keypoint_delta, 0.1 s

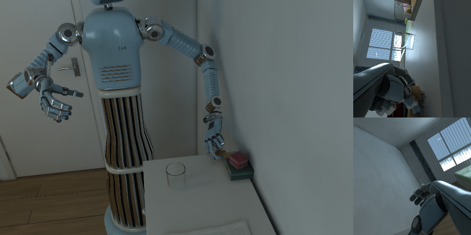R -356 481 891, 94 33 -4, 0 -12 -99, 108, tips 16 23 126, 25 155 127, 7 155 127, -11 156 122, -28 156 103. L 170 894 1114, 57 75 -33, 49 0 87, 31, tips 17 -66 127, 26 -115 128, 6 -113 127, -10 -65 57, -22 -62 50. Camera 931, -2 53 85, 100 4 0

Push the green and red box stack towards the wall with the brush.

R500501497501500501501501501 L497500508493501486508501513t501486497i498515496m500512496r500500500l501500500
